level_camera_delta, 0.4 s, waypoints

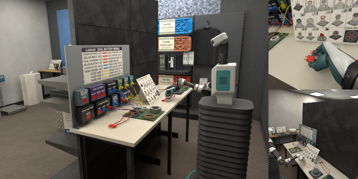R 358 554 2095, -31 72 -62, -90 0 44, 11, tips 15 27 124, 15 62 125, 7 44 65, -10 41 57, -21 41 52. Base. Camera 1453, 0 21 98, 100 2 0

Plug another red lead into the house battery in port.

R500495501499500500489t501514496i502487496m500501498r500502498l500501499 B500500500
